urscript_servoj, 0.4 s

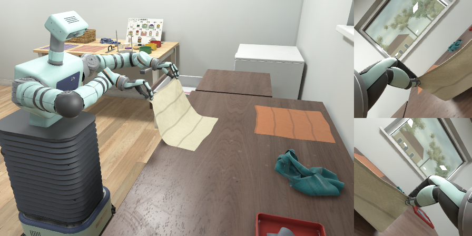R joints 102 51 -70 125 61 -124 135, 590 -61 994, 65 -4 -75, 75 -4 66, 0, tips 11 31 106, 14 41 105, 3 42 106. L joints 64 78 -32 126 44 -72 88, 621 230 994, 65 -6 -76, -75 9 -65, 0, tips 13 -34 105, 14 -42 105, 4 -38 105. Torso joints 123. Base. Camera 991 -1127 1437, -23 87 -43, 97 26 0
servoj([1.7841, 0.8857, -1.2138, 2.1762, 1.0581, -2.1574, 2.3489]) # right
rq_move(255) # right
set_thumb([0.011, 0.031, 0.106]) # right
set_index([0.014, 0.041, 0.105]) # right
set_middle([0.003, 0.042, 0.106]) # right
servoj([1.1135, 1.3535, -0.5608, 2.2046, 0.7700, -1.2500, 1.5313]) # left
rq_move(255) # left
set_thumb([0.013, -0.034, 0.105]) # left
set_index([0.014, -0.042, 0.105]) # left
set_middle([0.004, -0.038, 0.105]) # left
set_torso([0.123])
set_base([0.000, 0.000, 0.0000])

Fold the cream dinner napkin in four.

servoj([1.9534, 0.7400, -1.1270, 2.0551, 1.4602, -2.4197, 2.4918]) # right
set_thumb([0.015, 0.051, 0.098]) # right
set_index([0.016, 0.031, 0.101]) # right
set_middle([0.004, 0.035, 0.103]) # right
servoj([1.2148, 1.5464, -0.5253, 2.0718, 1.1483, -1.0372, 1.2200]) # left
set_thumb([0.014, -0.049, 0.099]) # left
set_index([0.016, -0.031, 0.101]) # left
set_middle([0.004, -0.033, 0.102]) # left
set_base([0.000, 0.000, -0.0001])
